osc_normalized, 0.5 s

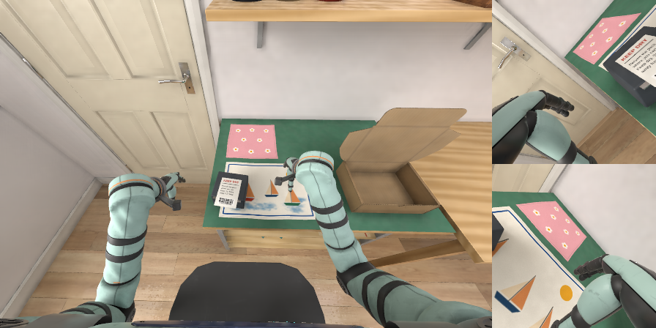R 444 -143 119, 0 -1 -100, 100 0 0, 81, tips 13 -10 103, 18 89 104, 3 89 105. L 374 229 120, 0 0 -100, -100 0 0, 81, tips 13 10 103, 18 -89 104, 3 -90 105. Base. Camera 123 1 606, 61 1 -79, 2 -100 0

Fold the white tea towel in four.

[0.001, -0.003, -0.111, 0.000, 0.000, 0.000, -1.00, 0.000, 0.000, 0.000, 0.000, 0.000, 0.000, 0.000, 0.000, 0.000, 0.000, 0.000, -0.115, 0.000, 0.000, 0.000, -1.00, 0.000, 0.000, 0.000, 0.000, 0.000, 0.000, 0.000, 0.000, 0.000, 0.000, 0.000, 0.000]
